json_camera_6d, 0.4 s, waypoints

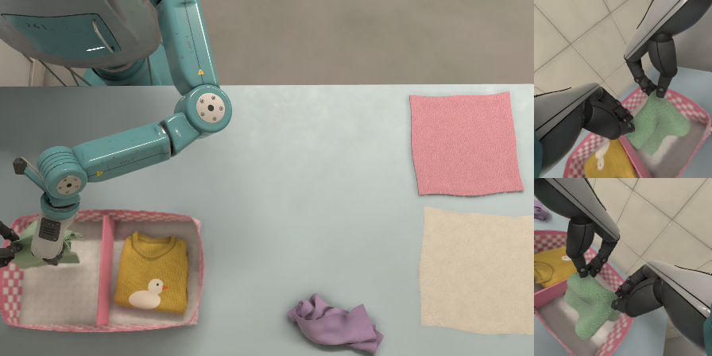R -501 130 1069, 19 22 96, 25 93 -26, 3, tips 17 37 125, 21 54 126, 5 56 125. L -418 129 1071, -17 23 96, 23 -94 27, 0, tips 16 -36 125, 22 -51 126, 3 -52 125. Base. Camera 2042, 0 -23 -97
{"right": {"position": [-0.501, 0.130, 1.069], "rotation": [0.951, -0.286, -0.119, 0.248, 0.933, -0.262], "gripper": 0.003, "thumb": [0.017, 0.037, 0.125], "index": [0.021, 0.054, 0.126], "middle": [0.005, 0.056, 0.125]}, "left": {"position": [-0.418, 0.129, 1.071], "rotation": [-0.958, -0.266, -0.107, 0.230, -0.936, 0.267], "gripper": 0.000, "thumb": [0.016, -0.036, 0.125], "index": [0.022, -0.051, 0.126], "middle": [0.003, -0.052, 0.125]}, "base": [0.000, 0.000, 0.000]}

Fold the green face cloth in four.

{"right": {"position": [-0.502, 0.071, 1.060], "rotation": [0.950, -0.281, -0.133, 0.253, 0.948, -0.194], "gripper": 0.000, "thumb": [0.019, 0.069, 0.109], "index": [0.019, 0.032, 0.115], "middle": [0.005, 0.046, 0.120]}, "left": {"position": [-0.418, 0.070, 1.062], "rotation": [-0.957, -0.258, -0.130, 0.231, -0.954, 0.192], "gripper": 0.000, "thumb": [0.019, -0.069, 0.109], "index": [0.018, -0.027, 0.114], "middle": [0.004, -0.044, 0.120]}, "base": [0.000, 0.000, 0.000]}
